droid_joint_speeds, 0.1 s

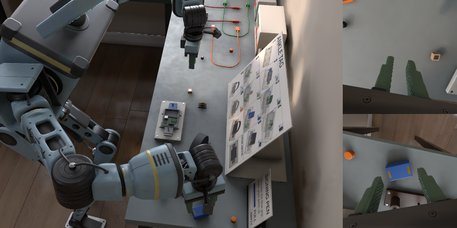R joints 129 51 -102 81 96 -85 -89, 585 -368 56, 0 1 -100, -88 -48 0, 58. L joints 127 48 -93 115 94 -89 68, 466 210 75, 0 -1 -100, 3 -100 1, 22. Torso joints 352. Base. Camera 616 -924 1054, -13 66 -74, 98 20 0

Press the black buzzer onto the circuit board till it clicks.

[-0.02, -0.01, -0.01, -0.02, 0.00, 0.01, -0.01, 0.48, -0.11, 0.55, 0.02, -0.24, -0.10, -0.02, -0.78, 0.80, 0.007, 0.000, 0.000, 0.00]
